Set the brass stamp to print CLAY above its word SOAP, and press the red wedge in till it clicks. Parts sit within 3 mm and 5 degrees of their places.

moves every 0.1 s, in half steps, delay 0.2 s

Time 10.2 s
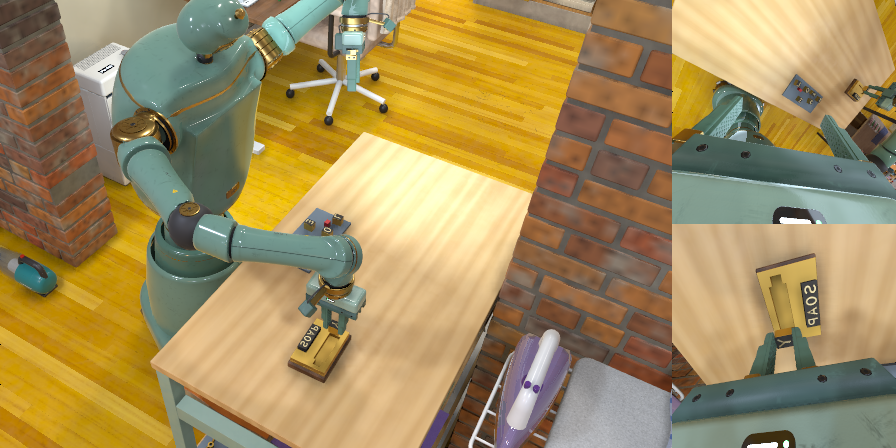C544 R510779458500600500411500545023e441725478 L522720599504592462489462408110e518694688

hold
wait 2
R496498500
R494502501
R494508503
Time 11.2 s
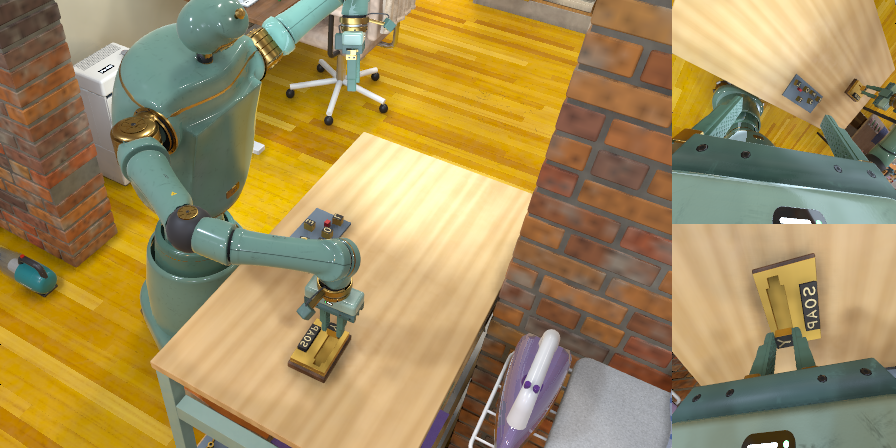C544 R509782459500600500411500545023e440726477 L522720599504592461489462408110e518694688

R500512502
R498512500
R498512500
R500510502
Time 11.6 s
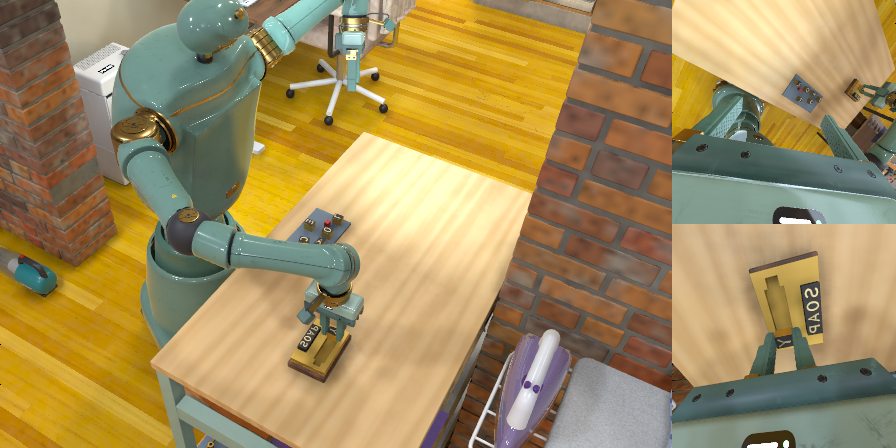C544 R509785459500600500411500545023e440728477 L522720599504592461489462408110e518694688

R500508502
R500506502
R500504502
hold
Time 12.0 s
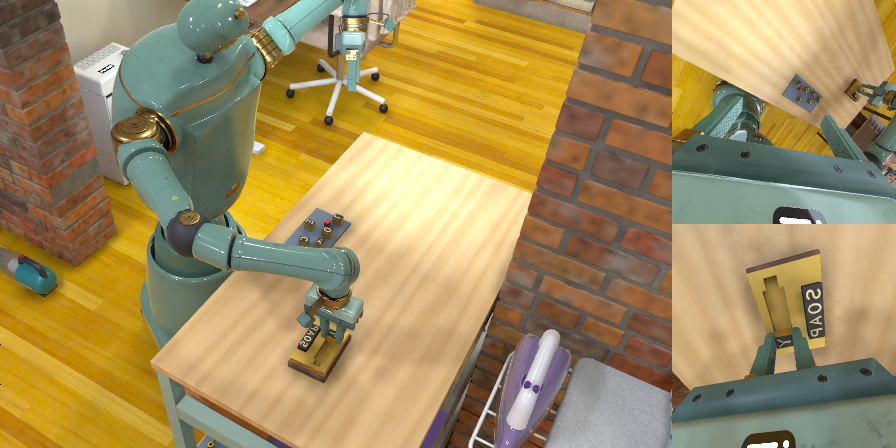C544 R509788459500600500411500545023e440730477 L522720599504592461489462408110e518694688

hold
R498500502500500500510
R498500502500500500507
hold
hold
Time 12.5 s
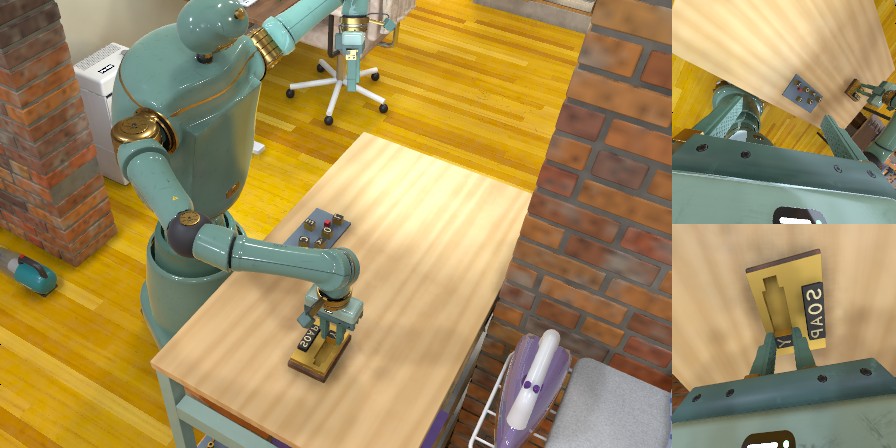C544 R509788459500600500411500545025e440730477 L522720599504592462489462408110e518694688

hold
R500492500
R500484500
R498470502500502500500
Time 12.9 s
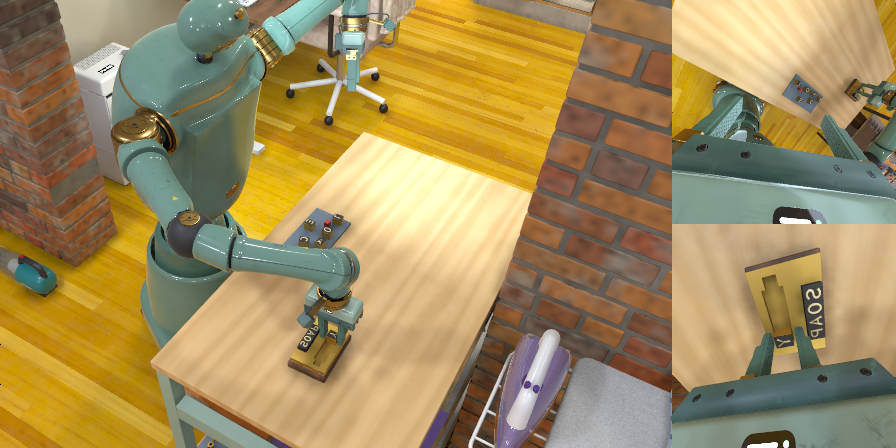C544 R509788459500600500411500545030e440730477 L522720599504592461489462408110e518694688

R497460508500506500500
R497466527500518500500
R495480549500532500500
R492492575502550500500
